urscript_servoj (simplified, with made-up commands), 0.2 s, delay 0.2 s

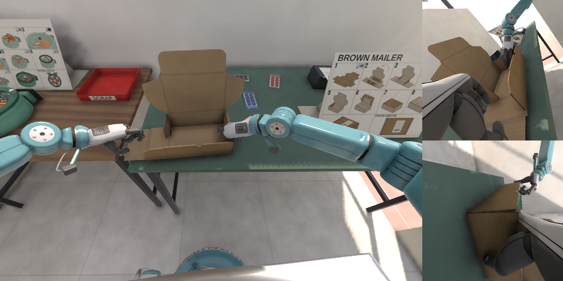R joints 62 44 -73 98 69 -30 -59, 567 -112 25, 62 8 -78, -6 100 6, 4, tips 14 39 122, 21 58 123, 5 58 124. L joints 60 65 -69 100 121 -31 -59, 509 223 58, 16 -33 -93, -47 81 -37, 24, tips 16 -20 106, 16 -74 108, 6 -43 74. Torso joints 248. Base. Camera 164 -6 512, 60 -6 -80, -9 -100 0
right: servoj([1.0791, 0.7712, -1.2670, 1.7123, 1.1978, -0.5160, -1.0225])
right: rq_move(245)
right: set_thumb([0.014, 0.039, 0.122])
right: set_index([0.021, 0.058, 0.123])
right: set_middle([0.005, 0.058, 0.124])
left: servoj([1.0414, 1.1397, -1.2044, 1.7399, 2.1074, -0.5480, -1.0291])
left: rq_move(191)
left: set_thumb([0.016, -0.020, 0.106])
left: set_index([0.016, -0.074, 0.108])
left: set_middle([0.006, -0.043, 0.074])
set_torso([0.248])
set_base([0.000, 0.000, 0.0000])

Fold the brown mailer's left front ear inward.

right: servoj([1.0555, 0.7629, -1.2823, 1.6835, 1.1935, -0.4757, -1.0642])
right: rq_move(255)
right: set_thumb([0.019, 0.064, 0.111])
right: set_index([0.021, 0.048, 0.118])
right: set_middle([0.005, 0.050, 0.120])
left: servoj([0.8622, 1.2763, -1.2380, 1.9437, 2.2101, -0.3031, -1.1739])
left: set_thumb([0.016, -0.019, 0.106])
left: set_middle([0.006, -0.043, 0.075])
set_base([0.000, 0.000, 0.0002])
